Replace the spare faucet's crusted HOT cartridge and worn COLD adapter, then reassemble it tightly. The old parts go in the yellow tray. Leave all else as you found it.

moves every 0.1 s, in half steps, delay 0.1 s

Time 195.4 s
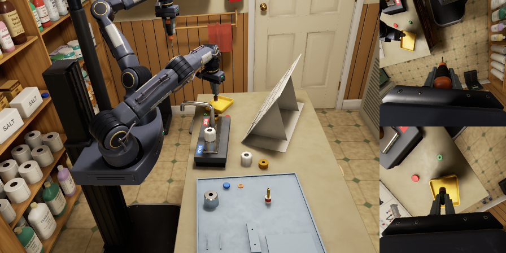C535 R517696600508599509424500565009e479627525 L466625643500600499410501543029e394586618

R500510504501496498500
hold
hold
R497514498
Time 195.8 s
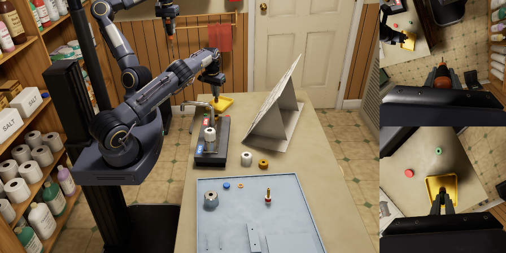C535 R518698601508599510422500562009e479629526 L466625642500600499410501543029e394586617

R497528498
R495534497
R498528496
R499522497
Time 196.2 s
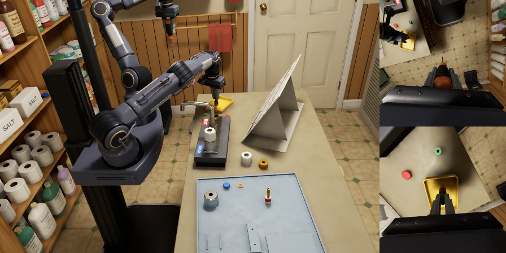C535 R517704601508599510422500562009e479631526 L466625643500600499410501543029e394586618

R499518497
hold
R497502498
hold
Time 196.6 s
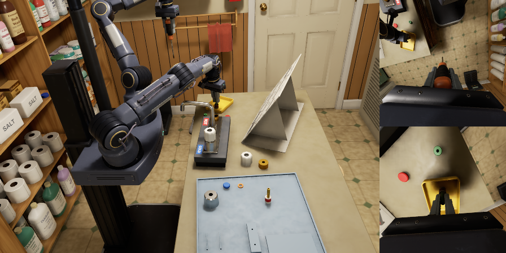C535 R517707601508599510422500562009e480632526 L466625643500600499410501543029e394586618

hold
R497500498500500500521
hold
hold
R498498499
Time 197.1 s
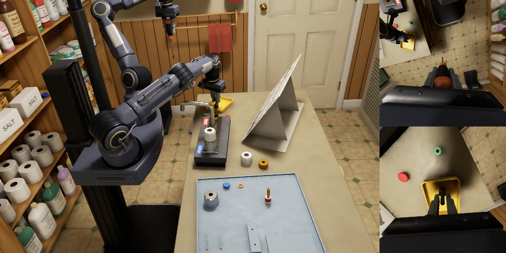C535 R517707601508599510422500562030e480632526 L466625643500600499410501543029e394586618

hold
hold
R498484499
R498460499
R499440495
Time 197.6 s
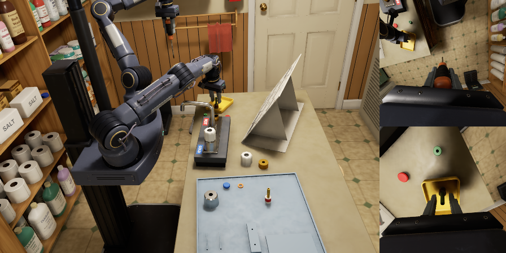C535 R517705601508599510422500562030e479631526 L466625643500600499410501543029e394586618

R499438483500502500500e504470481
R505448461501506503500
R510458429501514503500
R516468404501518503500
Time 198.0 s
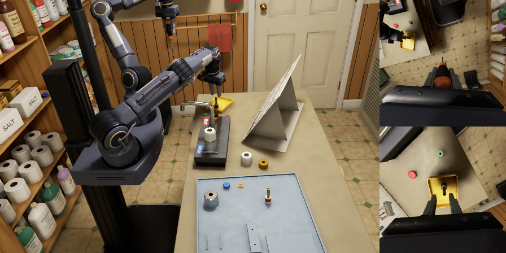C535 R518694597508599510424499564030e482622518 L466625643500600499410501543029e394586618

R517476391500520504500
R518482389500522504500
R519484388498522503500
R517486387498522503500e510466410
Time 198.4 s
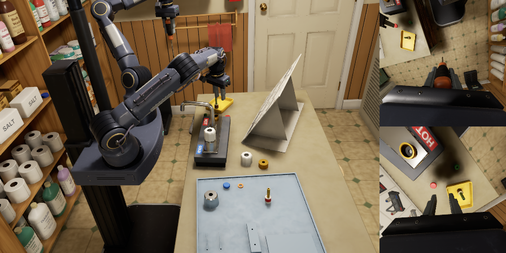C535 R522690575507599509434498575030e486611499 L466625642500600499410501543029e394586618

R518490385500522504500
R519492388500522504500
R518492389498522503500
R517494387498522503500
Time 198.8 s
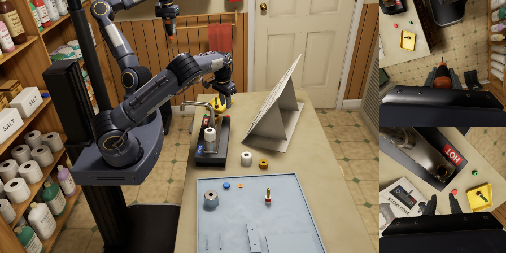C535 R527688552506600508447496584030e486605480 L466625642500600499410501543029e394586618

R516496388498520503500
R519496388498522503500
R520496386498522503500e485490428
R519498388498522503500
